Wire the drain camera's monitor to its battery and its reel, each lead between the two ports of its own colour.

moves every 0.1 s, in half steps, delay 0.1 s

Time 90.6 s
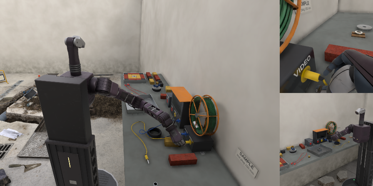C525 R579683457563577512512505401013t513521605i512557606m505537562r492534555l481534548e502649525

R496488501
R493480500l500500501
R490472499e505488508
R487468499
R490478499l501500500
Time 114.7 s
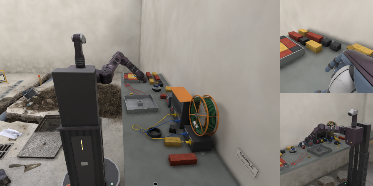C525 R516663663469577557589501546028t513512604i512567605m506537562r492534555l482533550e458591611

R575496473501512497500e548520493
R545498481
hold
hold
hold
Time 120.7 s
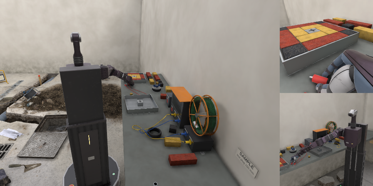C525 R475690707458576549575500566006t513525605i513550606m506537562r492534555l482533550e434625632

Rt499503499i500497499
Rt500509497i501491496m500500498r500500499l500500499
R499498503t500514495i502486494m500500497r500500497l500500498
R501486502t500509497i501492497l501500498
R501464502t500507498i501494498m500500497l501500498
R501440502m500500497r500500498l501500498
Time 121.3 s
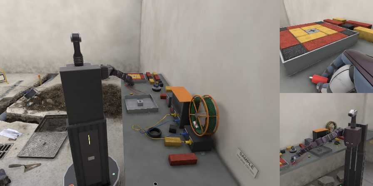C525 R475688707458576549576500565004t513526604i513549605m506537560r492534553l482533548e433622633

R508418490501504497500r500500498l500500498e477430512
R521404470501512497500m500500497r500500498l500500498
R541410442502524499500i501493498r500500498
R558434417500538500500t501509497i501491497m500500498r500500498l500501498
R570460402501548497500t502511497i502490496m500500498
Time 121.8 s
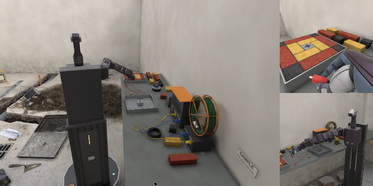C525 R481667698465576554583498556005t513526604i513549605m506537556r492534550l482533545e425604634

R571482399501554497500t502512496i502488495r500501498e473478496
R567496402501556497500t501514496i502487495m500501498l500501499e483488496
R563502409501558497500t501516495i502486494e486494497
R560504413499558496500r499501499l500501499
R558504417499558496500
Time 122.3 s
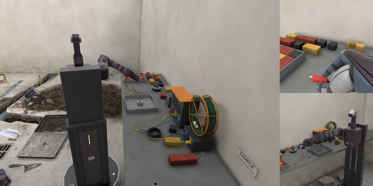C525 R499663674495576565599496512004t513527604i513549605m506538553r492534548l482534544e420601634

R556506418498558497500
R556504421498558497500
R555504424498558497500
R554504425498556497500
R555502426498556497500
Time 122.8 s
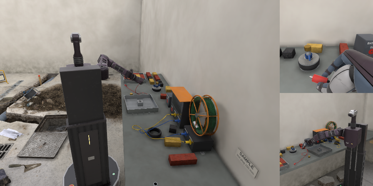C525 R514663652529576558592493462004t513527604i513549605m506538553r491535547l482535543e422601634

R555502426498556497500
R557502422498558497500t501512496i502488496r500501499
R559502421496558498500t501511497i502489497
R560502420496556498500t501506498i501494498
R565502417496556498500
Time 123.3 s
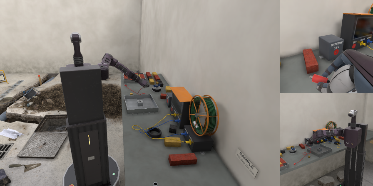C525 R529663631555576535563490423004t513527604i513549605m506538553r491536547l482535543e436598634

R571504411496556498500r500500501
R575506403496554498500m500500501
R580514403496550498500
R582528406497542499500
R576546422497530499500
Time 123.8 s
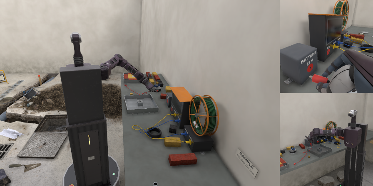C525 R551666604565576502518487402005t514526604i513549605m506538554r491536548l482535543e461601630

R562562445
R543564470t500508498i501492497
R527558490t500510498i501490497m500500499
R513540498t501511497i502489496r500500499
R504520502t501510497i502490497
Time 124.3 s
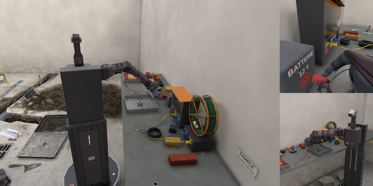C525 R561680595565576497512486402005t513526604i513549605m506538553r491536548l482535543e474615623

Rt500508498i501492498
Rt500506498i501493498
hold
Rm500500501r500500501
Rl500500501
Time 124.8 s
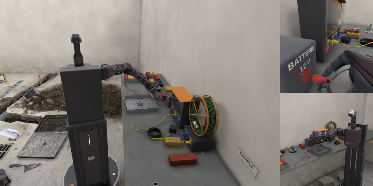C525 R562681595565576497512486402005t513526604i513549605m506538553r491536547l482535543e474615623

R501500502500502500500
R504500502501506497500
R506502501
R506502501
R506500501
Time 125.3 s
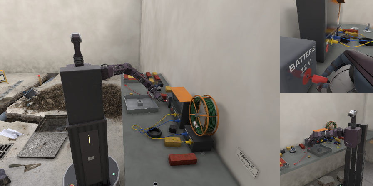C525 R563681595566575496509486401005t513526604i513549605m506538554r492536548l482535544e475616622

R507500503
R507500503
R507500503
R507500503
Rt501507498
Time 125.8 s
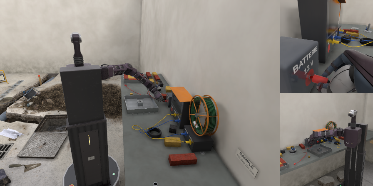C525 R564681595566575496509486401005t513526604i513549605m506538554r492536548l482535544e476616621

Rt502509498i501491497r500500499
Rt503510497i502489496m500500499l500500499
Rt503512497i502487495
Rt503516495i503483493
R505502504t504525489i505475487
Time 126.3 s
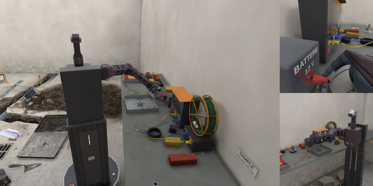C525 R564681595566575496509486401004t513527604i513549605m506538553r492536547l481535543e477616621

R509502506t504527488i505474486
R512502507i506473486
R514502507t505526488i506472485
hold
Ri506472485
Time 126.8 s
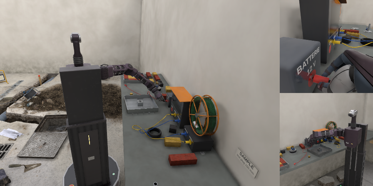C525 R565681596566575495509486401003t512528603i513549605m506538553r492536547l481535543e478617620

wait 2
R505504504t503513495i503485494
R499506503t501500500i500499500
R491506501500498500500t500498500i500502500
R484506501498496501500t499496500i499504500
R477504501499496503500t499497500
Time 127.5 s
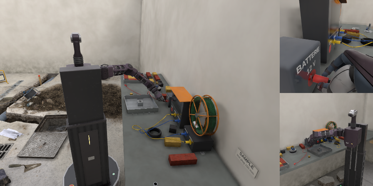C525 R565682595566575496510486401006t512526604i513551606m506538553r492536547l481535543e476617621

R476500499501496502500
R483500499t500499500i500501500
Ri500502500m500498503r500500501l501499503
Rm500499503r500499505
Rt501499501m499499507r500500504l501499505
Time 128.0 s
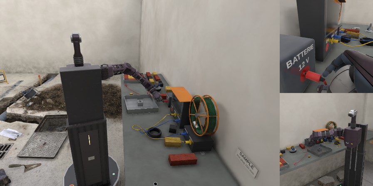C525 R561682595565576498512487402009t512524604i513555606m506537554r492536548l482534544e473616623

Rr500499503
Rm500498504r500500502
R498500501m500500502
Rm500500502r500500502l500500501
R498498501l500500501
Rr500500502
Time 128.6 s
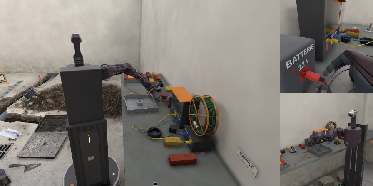C525 R561682595565576498512487402011t512523605i513556606m505536561r492535553l482533549e473615623

R498500501m500501501l500500501
hold
Rr500499501
R498502501t500505500i500494500l500499501
R500506500
R502508499t500505500i500494500
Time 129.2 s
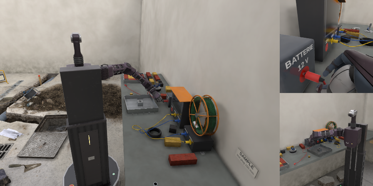C525 R561682595565576498512487402006t512526605i513552606m505537562r492534555l482533550e473616623

Rt500505500i501494500
Rt500505500i501494500
Rt500505500i501494500
R501498504t500506500i501493499
R507498507t500506499i500497499
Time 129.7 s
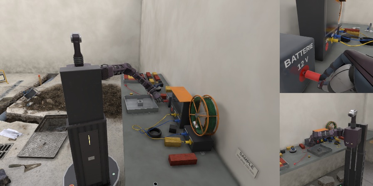C525 R561683595565576498512486402000t512531605i514547606m505537562r492534555l482532551e474616623

R512498511t500507499
R517500511t501508498i501490497l501500499
R519500511t503515495i504480493m500500498r500500498l501500498
R524502511t504521490i505471487m500500497
R521504510t504523489i506470486r500500497l501500498
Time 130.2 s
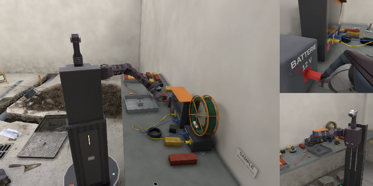C525 R563682596565576497511486402000t511535604i513548607m505537561r492534554l482533549e476616621

Rm500500497l501500498
Rm500500497r500500498
Rr500500498l500500498
Rm500500497r500500498l500500498
R515502509t504520491i505472487r500500498
R510502505t504518492i505474489m500500498r500500498l500500498
R503502501t504517493i505475490m500500498r500500498
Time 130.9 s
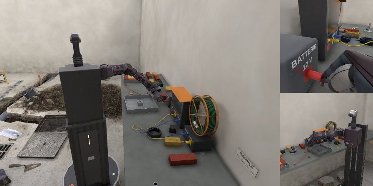C525 R563682596565576497511486402000t511536604i513548607m505537555r492533550l483533546e476617621

R497502499t503516493i504477490m500500498l500501498
R494502499t503516493i504479491m500501498r500501498
hold
R497500502t502516494i503481492l500501499
Rr499501499
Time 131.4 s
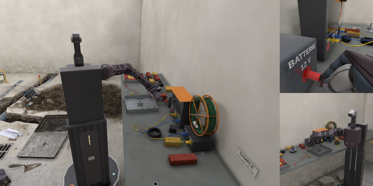C525 R562682595565576498512487402000t513534605i514545606m505538553r491535547l482534543e475616622

hold
Ri503482492r499501500l500501500
Rt501512495i502485494
Rt500499499i500500499m500499504r500499502l501499502
Rt500483500i499516500m500498507r500499504l501499504
Rt498478500i498521499m500500506r500499507l501498506
Rt498477499i498523498m500500505
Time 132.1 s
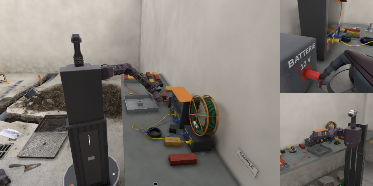C525 R562682595565576498512487402012t513522605i514556606m505536559r491534551l482533546e474616622

Rt499488499i499512499m500500504r500500504
Rt500496500i499504500
Rl500500501
Ri500498500
Rt500501500i500499500
R496500501
R493500500
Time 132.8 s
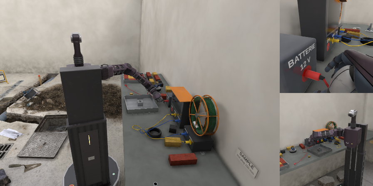C525 R562682595565576498512486402028t513511605i513567605m505536563r491534555l482533550e474616623

R487484502
R478456500
R464428507500494500500
R446412520500486500500
R430414543500474500500
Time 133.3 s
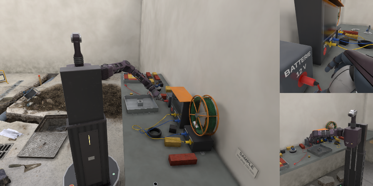C525 R556672596565576500515487402028t513511604i513567605m505536563r491534555l482533550e465604628

R420430564500462500500
R417454578503452501500
R420476586503448501500
R427490586503446501500
R434498581501446502500
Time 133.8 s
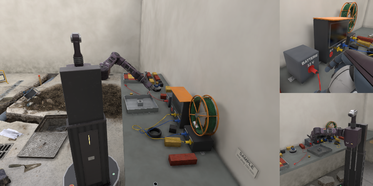C525 R534658617559576528555489417028t513511604i513567605m505536563r491534555l482533550e439595634

R439502578502444503500
R441502579502444503500
R442502576502444503500
R444502575502444503500
R445502574502444503500
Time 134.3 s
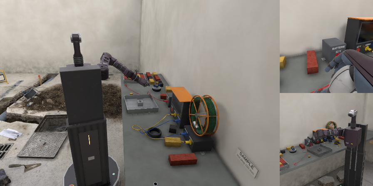C525 R520658635539576552585491448028t513511604i513567605m505536563r491534555l482533550e423598634

R448502574502444503500e480500499
R446502575501444504500e487496499
R446502575501446504500
R445504576501444504500
R444502582501444504500
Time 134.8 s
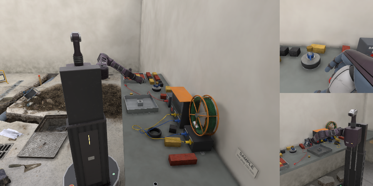C525 R505658654508577564600495495028t513511604i513567605m505536563r491534555l482533550e419599633

R442502583501444504500
R438502588501444504500e503494501
R435506595499446503500e510494501
R431514602498446504500e508504502
R431532600498450504500e509526503
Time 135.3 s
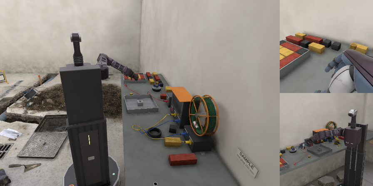C525 R488659676474577559591498542028t513511604i513567605m505536563r491534555l482533550e420599633

R432556594499456503500e513546506
R445578574499470503500
R465588549500486500500
R480586527
R492570513500502500500
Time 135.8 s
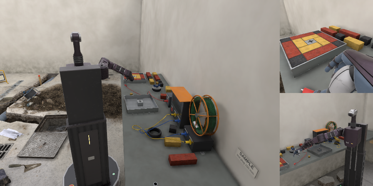C525 R473675694458577548575500566028t513511604i513567605m505536563r491534555l482533550e422613634

R499548506e511528498
R501524502
hold
hold
hold
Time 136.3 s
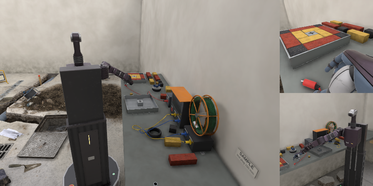C525 R473683695458577549576500565028t513511604i513567605m505536563r491534555l482533550e424617633

hold
hold
R502502503
hold
R502504503
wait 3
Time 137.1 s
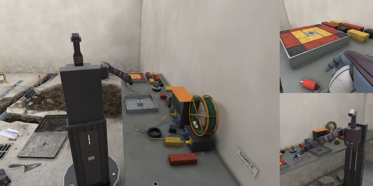C525 R473683695458577549576500565028t513511604i513567605m505536563r491534555l482533550e424617633

R490508514t500505500i500495500
R479516523500498500500
R474526526i500495500
R479532523t500504500i500495500
R486532516t500504500i500495500
R495526508t500504500i500495500
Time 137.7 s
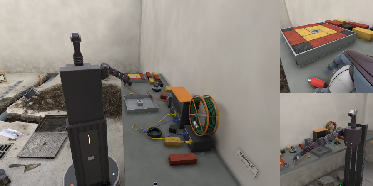C525 R468688700458577548575500566019t513517605i513561605m505536563r491534555l482533550e423622632

R499516503t500504500i500495500
R501508502t500504500i500495500
Rt499504500i500495500
Rt499505500i500494500
Rt499505500i500494500
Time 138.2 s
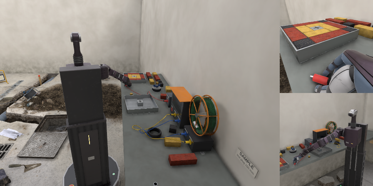C525 R468690700458577549575500566011t514522605i513554606m505536563r491534555l482533550e424623632

Rt499505500i500494500
Rt499505500i501493500
Ri500497500
Rt500507498i502492497m500500499
Rt500513495i502486494m500500497r500500498l500500498
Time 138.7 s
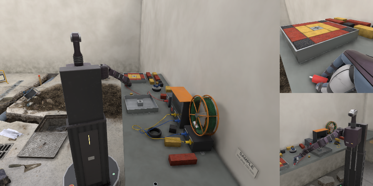C525 R468690700458576549575500566005t513526605i513550606m505536562r491534555l482533550e424623632

Rt501518493i503482492l501500498
R499498503i503484493m500500497r500500497
R502486503i503484493m500500497l501501498
R502464503t501515495i503486494r500500498
R501442502t501510497i500490497m500500497r500500498l500500498e488446508
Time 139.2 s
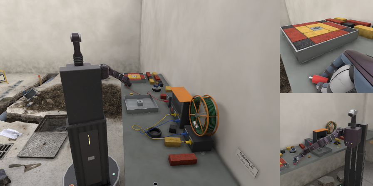C525 R468688701458577548575500566003t513527604i514548605m506536558r491534552l483533547e423621633

R504418495500502500500t501509498i500492498r500500498l500500498
R512398482500504500500m500500497r500500498
R525398458500512500500t502509498i502490497r500500498l500501498
R542412430500522500500t502511497i502488496r500501498e481422496
R555438409502532499500t502513496i502487495m500501498e481440493
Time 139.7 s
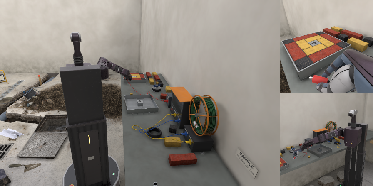C525 R472665694461577551579499561004t513526605i513549606m506537555r492534549l482534545e417601633

R564466396501538497500t502515495i502486494l500501499e487466494
R568486392501542497500t502517494i503484493r500501499e493488497
R570498388501548497500t502518494i503483493l500501499e497500499
R569504386501552497500r500501499e506506501
R567504387498554497500
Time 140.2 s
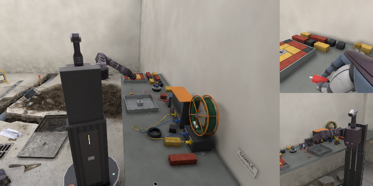C525 R489658667484576563596497529004t513527605i513548606m506538553r492535548l482535543e416597632

R567504390498554497500
R568504392498556497500
R566504395499556496500e525508505
R565504398499556496500e529500508
R563504399498558497500
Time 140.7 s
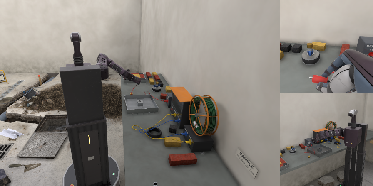C525 R506658639516576563598494481004t513527605i513548606m506538553r492536547l482535543e421599634

R562502400498556497500
R562502400498556497500
R563502402496556498500t503515495i503486495
R564502401496556498500t503517494i503484493
R566502400495554496500t503518494i502483493
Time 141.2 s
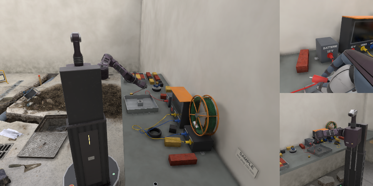C525 R523658612546577545577492437004t514527605i515549606m506538553r492536547l482535543e434599635

R568502396496554498500
R569502393496554498500
R571502392496552498500t502515495i503486495
R571500392496548498500t502517494i503484494
R572502394497544499500i503483493
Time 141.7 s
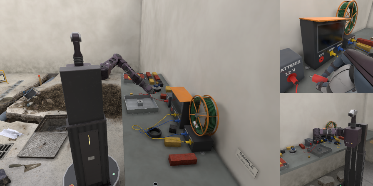C525 R543659580563576515536488408004t515527605i514549606m506537553r492536547l482535543e459598630

R573508395497540499500
R574524404497532499500
R574546416497522499500
R566568443497514499500
R548582478
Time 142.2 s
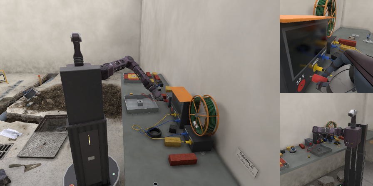C525 R560665557564577498513486402004t515527605i513548606m506537553r492536547l482535543e484605616

R529578508
R514562517
R505540516
R501520509t500515495i502485494
Rt500510497i502490497r500501499
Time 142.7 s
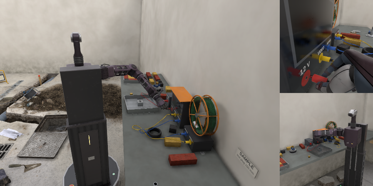C525 R566681558564576496511486402004t515527605i513548606m506537553r492536547l482535543e486617613

Rt499508498i501492498
Rr499500500
Ri501491497m500500501r500499501
Rt501509498l500499501
R498498501
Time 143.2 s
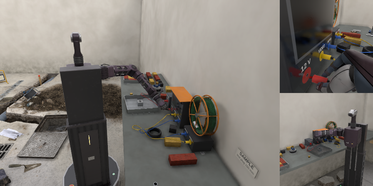C525 R566681558564576496511486402005t514526605i513549606m506537553r491536547l482535543e486617613

hold
R499498503
hold
hold
hold
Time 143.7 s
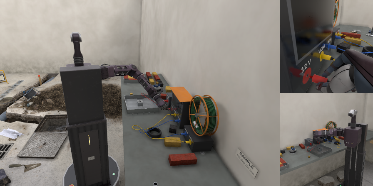C525 R566681558564576496511486402005t514526605i513549606m506537554r492535548l481534544e486616613

hold
hold
hold
hold
R499500498502496499500
R501502497501494497500
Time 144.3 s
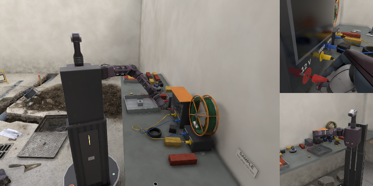C525 R566681558564576497512486402005t514526605i513549606m506537554r492535548l481534544e486617613

R503502498
R506502501
R506500501
R506500501
R507498503
